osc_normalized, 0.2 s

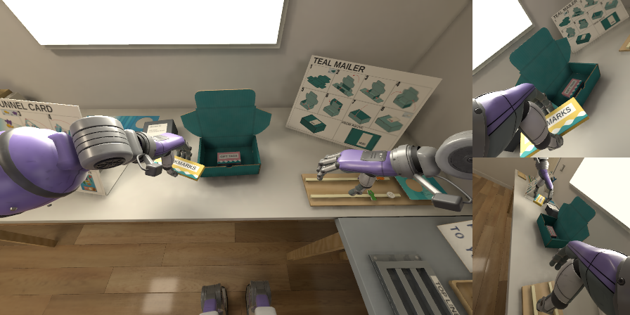R 331 -292 939, 0 0 -100, 65 76 0, 68, tips 15 5 125, 21 88 125, 4 88 125, -12 89 122. L 423 142 939, 0 0 -100, -91 42 0, 45, tips 15 -15 125, 21 -75 126, 4 -76 126, -12 -76 121. Base. Camera 151 -5 1328, 59 -4 -80, -7 -100 0

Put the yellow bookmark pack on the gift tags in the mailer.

[0.000, 0.000, 0.000, 0.000, 0.000, 0.000, -0.43, 0.000, 0.000, 0.000, 0.000, 0.000, 0.000, 0.000, 0.000, 0.000, 0.000, 0.000, 0.000, 0.149, -0.245, 0.001, -0.001, -0.003, 0.179, 0.36, 0.000, 0.000, 0.000, 0.000, 0.000, 0.000, 0.000, 0.000, 0.000, 0.000, 0.000, 0.000, 0.000, 0.000, 0.000]
